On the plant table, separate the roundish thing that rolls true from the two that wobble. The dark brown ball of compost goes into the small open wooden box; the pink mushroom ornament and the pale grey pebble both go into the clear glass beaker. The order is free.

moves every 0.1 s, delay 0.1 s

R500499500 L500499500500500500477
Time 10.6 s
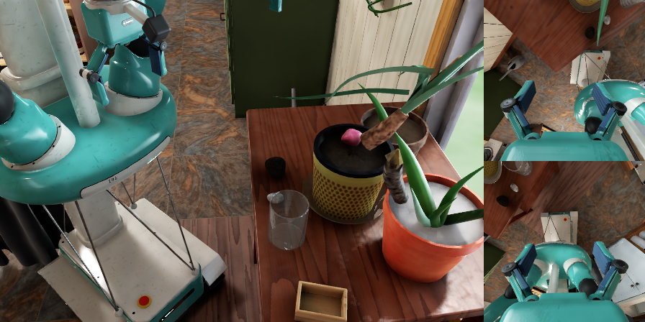C542 R454582379500600500435500424096e383534392 L522584468500600500434500424096e460535504

R495501498 L497505497499498498500
R488504494 L494515491498495495500
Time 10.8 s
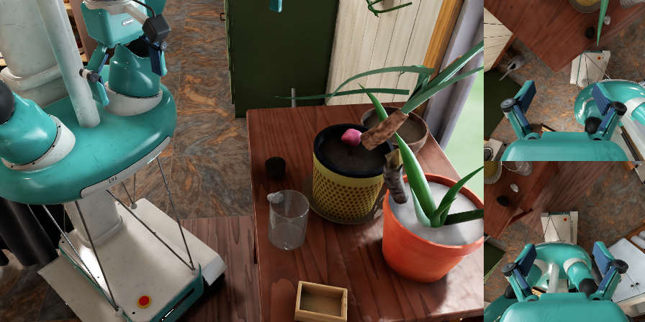C542 R453582379500600500435500424096e383534391 L522585468501600499435500424090e460535505

R483505491 L489525486498492492500
R481506490 L487533481497490490500
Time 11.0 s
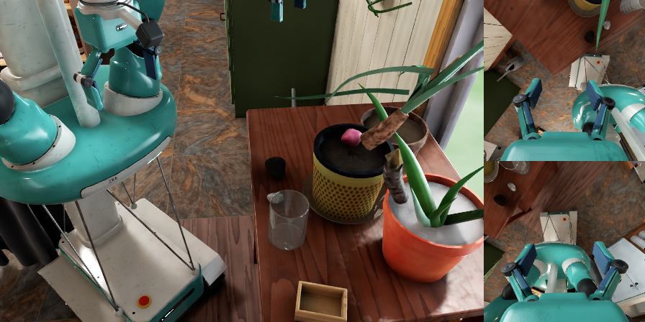C542 R450584377500600500435500424096e379534391 L520590465507600498440503420073e457534507

R484505491 L486538478496489488500
R489504493 L485539477496488488500
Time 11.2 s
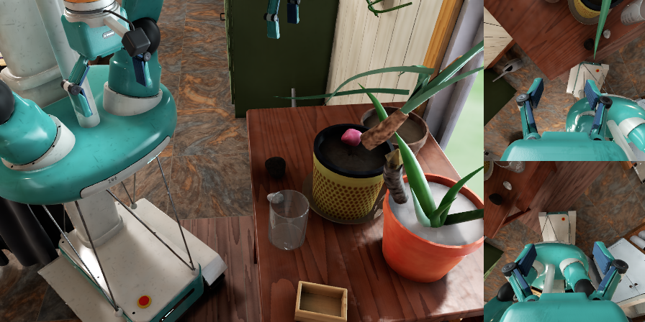C542 R446585375500600500435500424096e376533390 L517599460515599497447505415073e454533508

R494501496 L484539477495488488500
R497500499 L485540477495488488500
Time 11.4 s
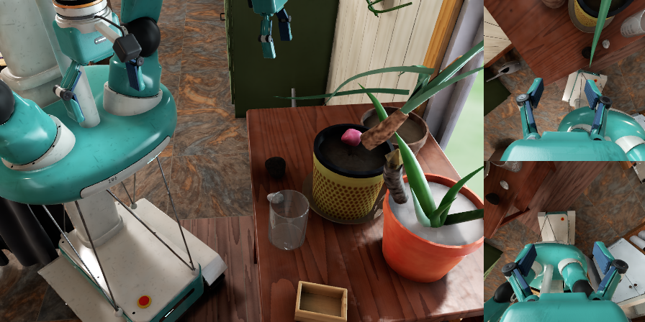C542 R445586374500600500435500424096e375533390 L513607455524597496455507411073e453533509

L485541477496488488500
L484541476496488488500
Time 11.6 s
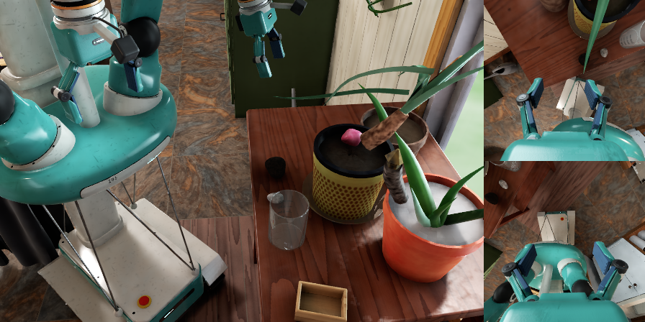C542 R444586374500600500435500424096e374533390 L510617450533594496464508407073e454533507

L482540476496489488500
L482540476496489489500
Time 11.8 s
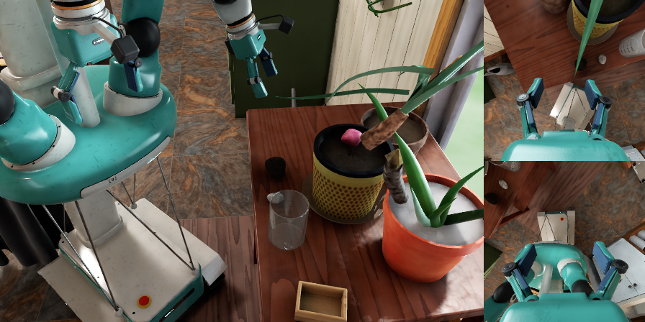C542 R444586374500600500435500424096e374533390 L507625445542591497473509404073e457533502

L483540476495489489500
L483540476495488489500
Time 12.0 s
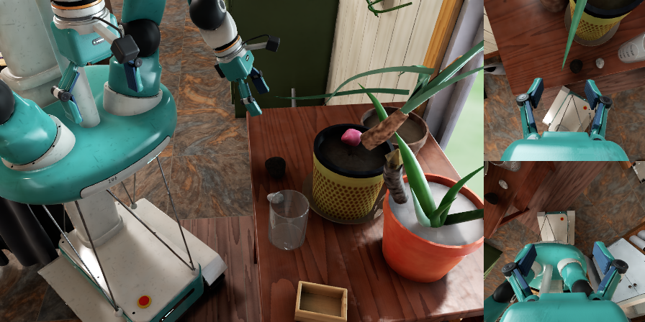C542 R444586374500600500435500424096e374533390 L503634440549587498481508402073e461534492

L485538478496488488500
L488535480496488488500
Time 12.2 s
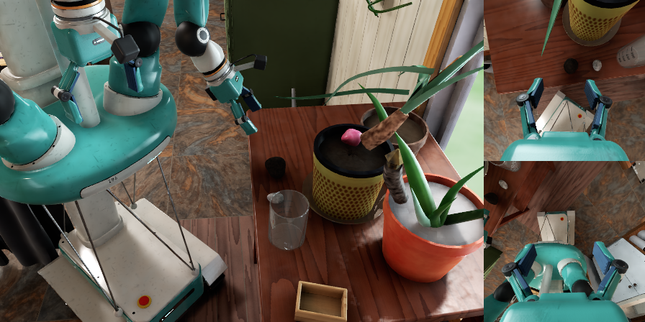C542 R444586374500600500435500424096e374533390 L500643435557582500491507401073e465537478

L492529485495489489500
L496521490495491491500
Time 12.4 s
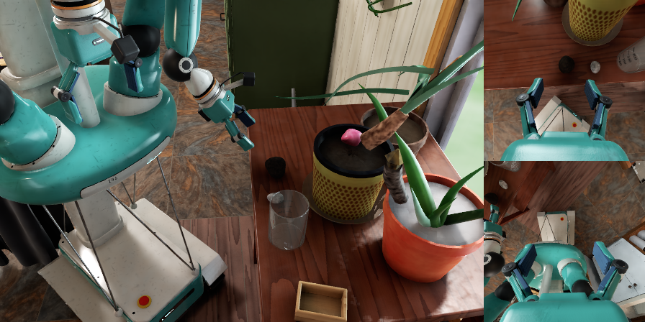C542 R444586374500600500435500424096e374533390 L498650431563578503499504400073e467542465

L499513495497493493500
L501506498498495495500
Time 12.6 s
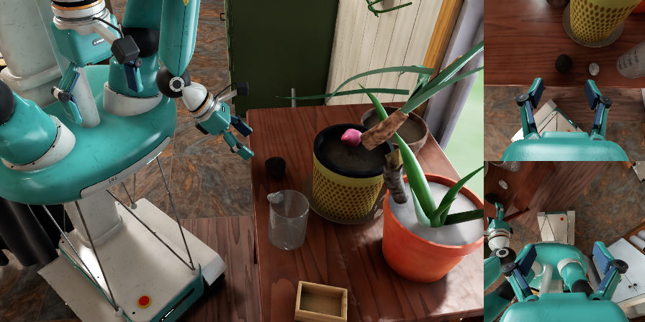C542 R444586374500600500435500424096e374533390 L498653430567574504505502400073e468546458

L502502500
hold
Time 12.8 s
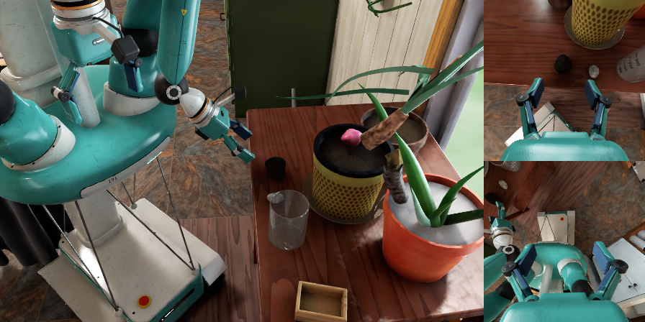C542 R444586374500600500435500424096e374533390 L498654430569573505507501400073e468547457

hold
hold
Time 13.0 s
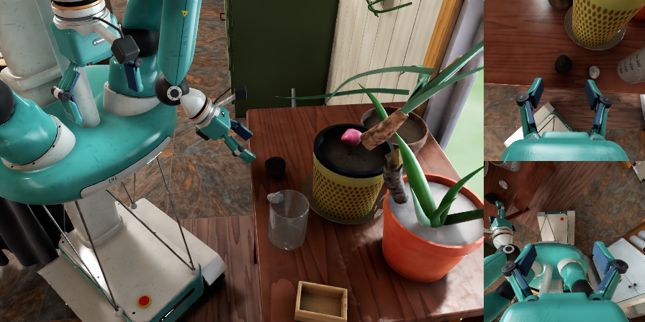C542 R444586374500600500435500424096e374533390 L498654430568573505507500400073e468547457

hold
hold
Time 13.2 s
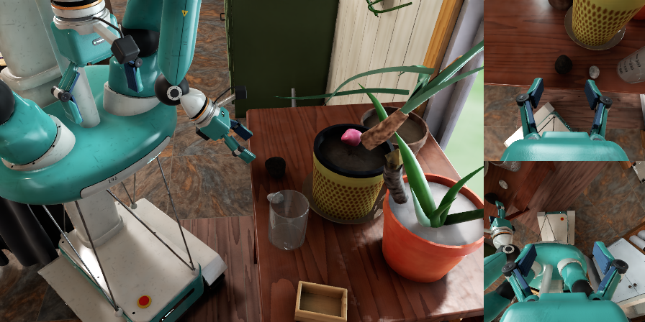C542 R444586374500600500435500424096e374533390 L498654430568573505507500400073e468547457

hold
R499498501 L499498500
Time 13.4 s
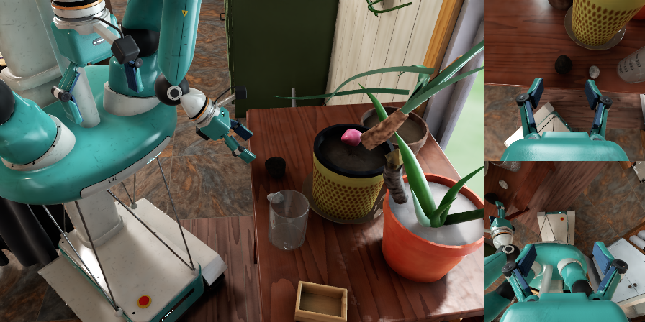C542 R444586374500600500435500424096e374533390 L498654430568573505507500400073e468547457

hold
hold
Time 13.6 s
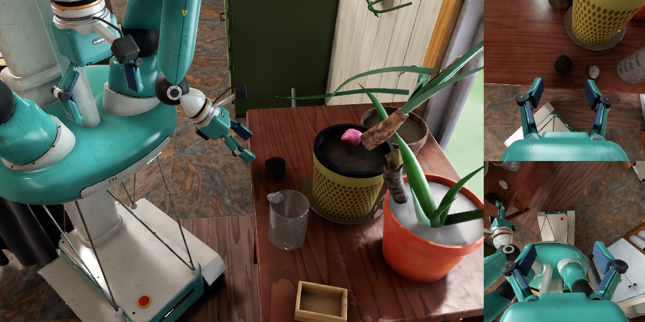C542 R444586374500600500435500424096e374533390 L498654430568573505507500400073e468547457

R500498500 L501500501500499500500
L508508501
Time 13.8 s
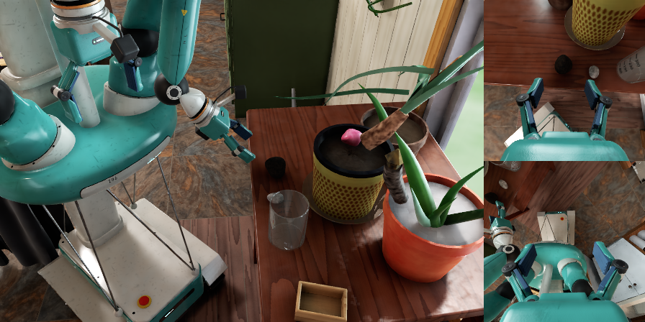C542 R444585374500600500435500424096e374533390 L498654430568573505507500400073e468547457

L516517502500498500500
L521522502
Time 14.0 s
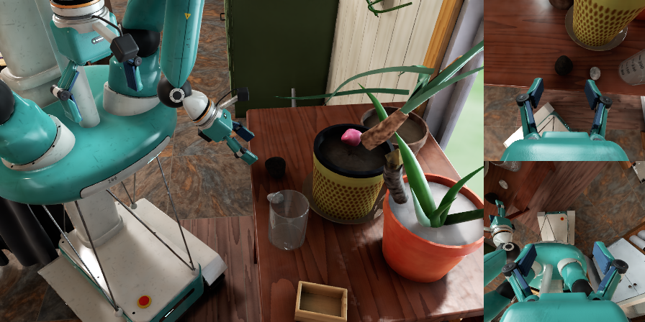C542 R444585374500600500435500424096e374533390 L501658430568573506508501400073e472550455

L522523502
L519520502
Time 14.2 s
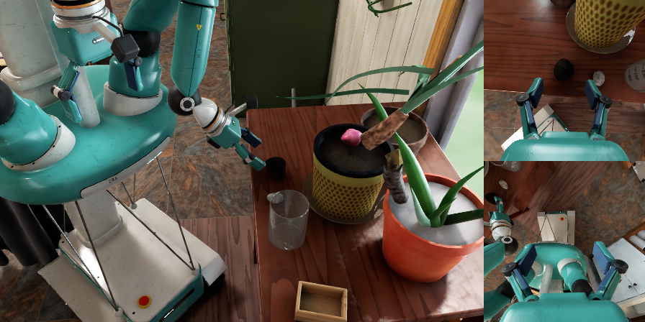C542 R444585374500600500435500424096e374533390 L506663431568573507509501400073e477555454

L515515502
L512512501
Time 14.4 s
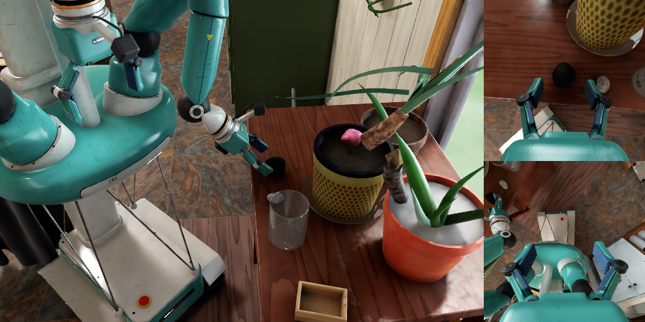C542 R444585374500600500435500424096e374533390 L510667431568573507509501400073e480558453

L510509501
L506505501
